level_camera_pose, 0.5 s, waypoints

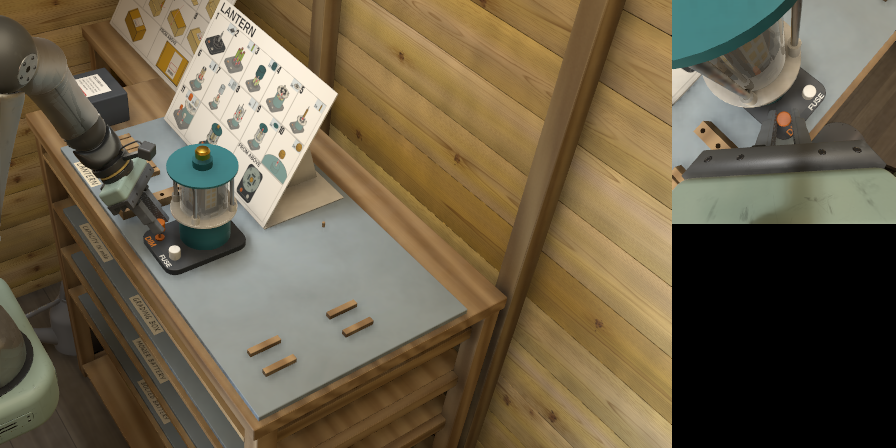R -241 1035 1147, 54 84 -9, -16 0 -99, 20. Camera 1100, 5 66 75, 100 -8 0
R440759537554584491484500401020

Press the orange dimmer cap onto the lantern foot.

R440760537554584491484500401000
